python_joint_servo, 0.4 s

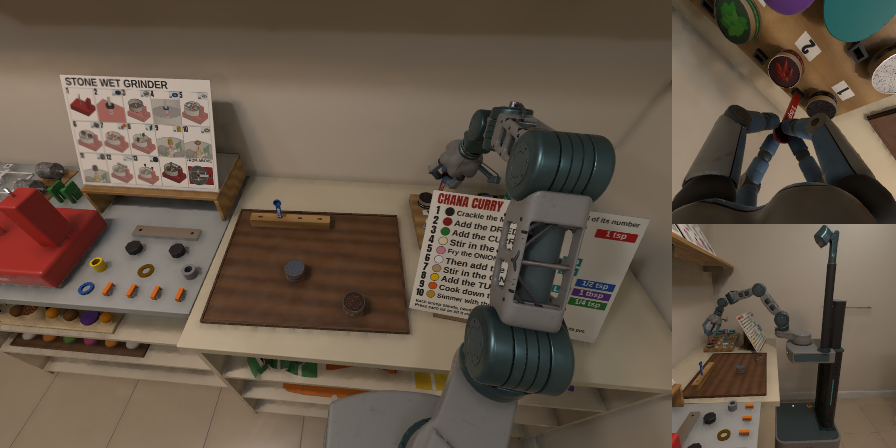R joints 28 -22 31 85 -7 36 -94, 765 -96 986, 46 6 -89, -8 100 2, 23, tips 0 -21 156, 9 0 156, 0 20 157, -21 0 156. Torso joints 596. Base. Head 5 48. Camera 19 170 1567, 67 6 -74, 9 -100 0
arm.servo_j([0.486, -0.387, 0.549, 1.483, -0.128, 0.636, -1.641])
arm.gripper.move(0.023)
arm.move_thumb(0.000, -0.021, 0.156)
arm.move_index(0.009, 0.000, 0.156)
arm.move_middle(0.000, 0.020, 0.157)
arm.move_ring(-0.021, 0.000, 0.156)
torso.move(0.596)
base.move(0.000, 0.000, 0.000)
head.move(0.089, 0.837)

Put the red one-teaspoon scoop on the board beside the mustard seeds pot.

arm.servo_j([0.488, -0.388, 0.551, 1.490, -0.128, 0.627, -1.643])
arm.gripper.move(0.008)
arm.move_thumb(-0.001, -0.011, 0.151)
arm.move_index(-0.001, -0.001, 0.151)
arm.move_middle(-0.004, 0.004, 0.149)
arm.move_ring(-0.003, -0.001, 0.147)
head.move(0.087, 0.836)
